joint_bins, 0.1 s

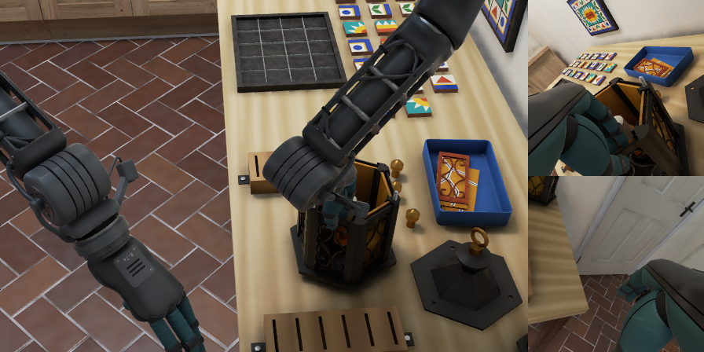R joints -45 15 0 119 13 -35 -4, 265 -260 1005, 1 0 -100, 98 17 1, 96, tips 15 -12 123, 21 106 124, 4 106 125, -13 107 122. L joints 52 2 -122 76 74 -92 -154, 244 72 960, -2 8 -100, 43 -90 -8, 10, tips 15 -34 124, 24 -59 126, 7 -58 125, -10 -42 56. Torso joints 701. Base. Camera 733 -498 1752, -55 47 -69, 65 76 0

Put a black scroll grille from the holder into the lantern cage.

128 128 128 128 128 128 128 255 128 128 128 128 128 128 128 128 128 128 128 128 131 131 131 135 130 125 133 98 128 126 128 128 129 128 128 129 129 128 128 128 128 128 128 128
